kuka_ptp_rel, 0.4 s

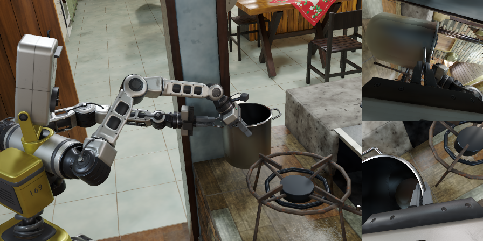R joints 122 -8 132 69 26 41 32, 583 -480 243, 26 -52 -82, -89 -45 1, 4. L joints 87 -22 -103 40 -26 -5 -145, 579 -326 254, 53 -84 -12, 8 -9 99, 8. Torso joints 278. Camera -573 -1070 1016, 69 54 -48, 57 -82 -10

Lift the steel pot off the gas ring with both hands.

R: PTP_REL {A1 -0.02, A2 -0.03, A3 0.00, A4 0.20, A5 0.11, A6 -0.18, A7 -0.10}
R: GRIP(0.3)
L: PTP_REL {A1 0.10, A2 0.16, A3 -0.11, A4 0.21, A5 -0.31, A6 -0.06, A7 0.45}
L: GRIP(0.0)
SET_torso({t1 -37.3})
